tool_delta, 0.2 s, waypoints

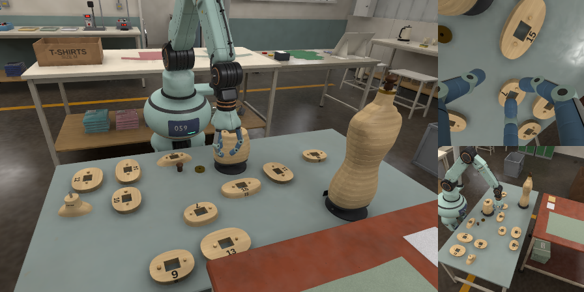R 37 451 765, 3 100 -5, 37 -6 -93, 42, tips 0 -45 146, 18 10 146, -18 10 146. Base. Camera 635, 2 49 87, 100 -3 0

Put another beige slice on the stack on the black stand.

R466537520501499497501t500500500i500500500m500500500 B500500500
